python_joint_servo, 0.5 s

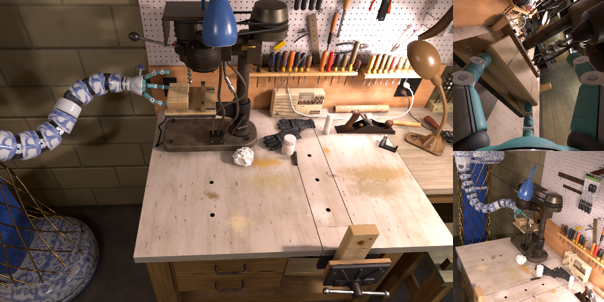R joints -58 7 13 25 -41 -24 114, 808 204 284, 99 0 -14, 7 -87 50, 134, tips 0 -74 147, 66 38 147, -65 37 147. Torso joints 722. Camera 996 -1014 1027, 5 73 -68, 100 -5 2
arm.servo_j([-1.004, 0.125, 0.219, 0.437, -0.713, -0.414, 1.982])
arm.gripper.move(0.134)
arm.move_thumb(0.000, -0.074, 0.147)
arm.move_index(0.066, 0.038, 0.147)
arm.move_middle(-0.065, 0.037, 0.147)
torso.move(0.722)

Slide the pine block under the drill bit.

arm.servo_j([-0.985, 0.146, 0.230, 0.394, -0.744, -0.361, 2.051])
arm.move_thumb(0.000, -0.075, 0.146)
arm.move_index(0.065, 0.038, 0.147)
arm.move_middle(-0.064, 0.037, 0.146)
